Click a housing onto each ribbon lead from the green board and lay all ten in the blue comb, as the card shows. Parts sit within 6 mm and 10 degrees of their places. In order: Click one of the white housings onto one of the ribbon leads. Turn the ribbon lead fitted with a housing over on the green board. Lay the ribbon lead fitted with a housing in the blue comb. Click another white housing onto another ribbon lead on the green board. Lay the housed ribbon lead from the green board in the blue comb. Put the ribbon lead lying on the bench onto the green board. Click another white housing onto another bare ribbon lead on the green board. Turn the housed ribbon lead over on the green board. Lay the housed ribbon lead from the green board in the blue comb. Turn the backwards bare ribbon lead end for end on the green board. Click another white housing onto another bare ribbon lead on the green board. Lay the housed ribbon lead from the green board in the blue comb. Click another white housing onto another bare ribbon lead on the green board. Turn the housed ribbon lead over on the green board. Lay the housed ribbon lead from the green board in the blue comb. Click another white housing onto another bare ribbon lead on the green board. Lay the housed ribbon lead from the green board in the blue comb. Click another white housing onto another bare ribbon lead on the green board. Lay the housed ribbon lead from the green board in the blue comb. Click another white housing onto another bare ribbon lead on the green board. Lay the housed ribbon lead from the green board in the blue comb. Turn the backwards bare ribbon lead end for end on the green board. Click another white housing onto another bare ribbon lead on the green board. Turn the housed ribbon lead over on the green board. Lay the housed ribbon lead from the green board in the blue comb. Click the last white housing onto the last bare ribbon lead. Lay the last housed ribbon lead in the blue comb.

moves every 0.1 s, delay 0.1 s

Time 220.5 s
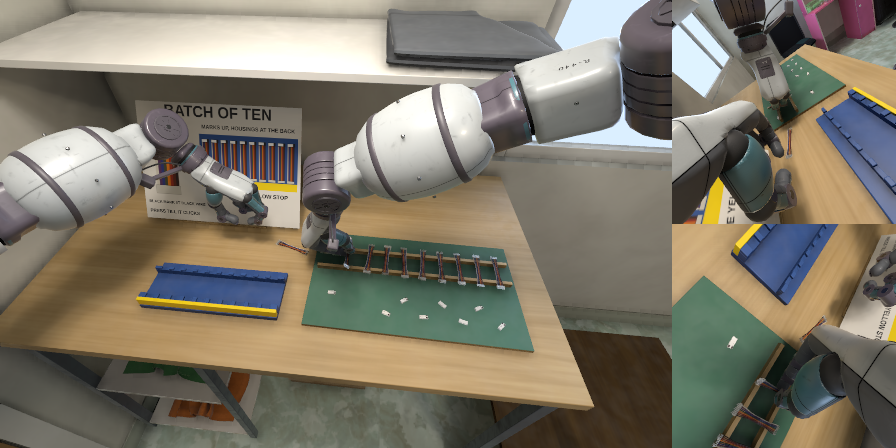C544 R500642373559578521420553528000t521548653i525569655m509556579e580523330 L440635385507600499401507510009t524463633i526421635m509446592e361574294 E500546

R493500501t500490500i498510500m500499504
R493498501i499508500m500499509e491497502
R493489501t500495500m500501506
R493479501m500500504
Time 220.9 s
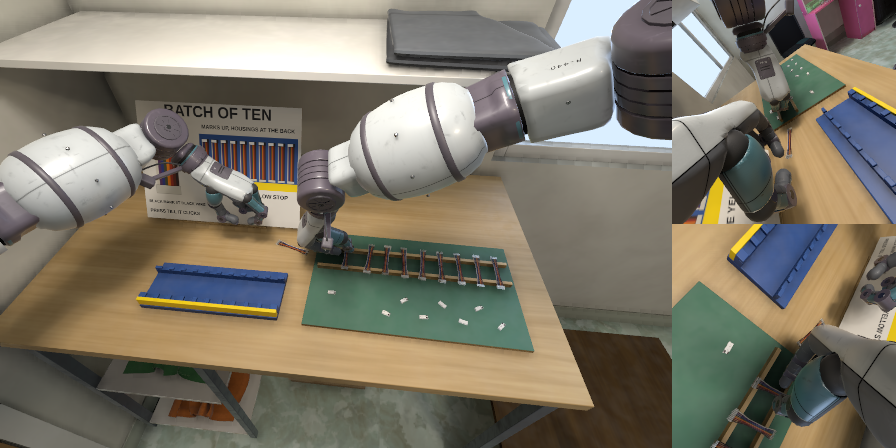C544 R497641373559578521420553528007t521539653i523579655m509554585e578522330 L440635385507600499401507510009t524463633i526421635m509446592e361574294 E500546

R494473501m500500503
R495475500m500500503
R496483500m500500503
Rm500500503
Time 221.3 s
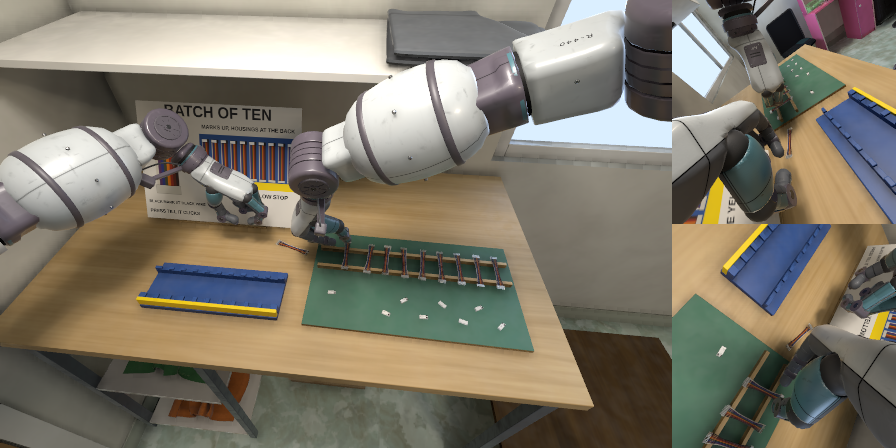C544 R495631374559578521420553528009t522537653i523579655m509555590e578517329 L440635385507600499401507510009t524463633i526421635m509446592e361574294 E500546

hold
Rm500500502
Ri500501500
Rt518506500i499514501m499500508
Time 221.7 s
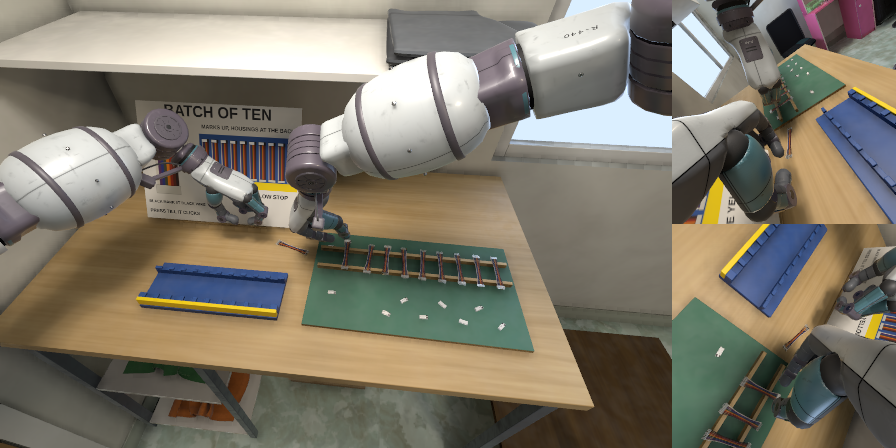C544 R495630373559578521420553528009t522537653i523579655m509555592e578517329 L440635385507600499401507510009t524463633i526421635m509446592e361574294 E500546

R500500500t547527491i500546497m498514539
Rt560549473i503573483m496567561
Rt544565454i511573471m497621532
Rt505567447i511552468m500617491
